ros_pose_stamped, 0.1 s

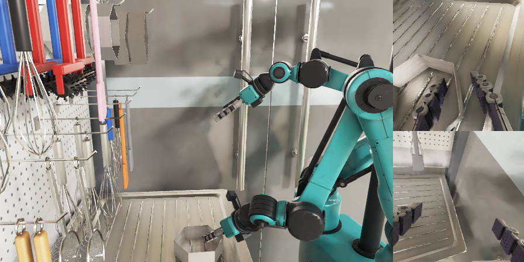R 306 -397 365, 63 -49 -61, -57 -82 7, 116. L 391 -175 31, 29 -67 -68, -92 -39 0, 45. Camera 651 631 621, -23 -93 -28, -97 24 0
right_pose: {position: {x: 0.3060, y: -0.3970, z: 0.3651}, orientation: {x: 0.861, y: -0.251, z: 0.411, w: 0.162}}
right_gripper: {position: 0.1160}
left_pose: {position: {x: 0.3915, y: -0.1748, z: 0.0313}, orientation: {x: 0.764, y: -0.508, z: 0.333, w: 0.219}}
left_gripper: {position: 0.0454}

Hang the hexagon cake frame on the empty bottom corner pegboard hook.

right_pose: {position: {x: 0.3063, y: -0.3970, z: 0.3650}, orientation: {x: 0.861, y: -0.251, z: 0.411, w: 0.163}}
left_pose: {position: {x: 0.3913, y: -0.1750, z: 0.0308}, orientation: {x: 0.764, y: -0.508, z: 0.332, w: 0.219}}
left_gripper: {position: 0.0054}
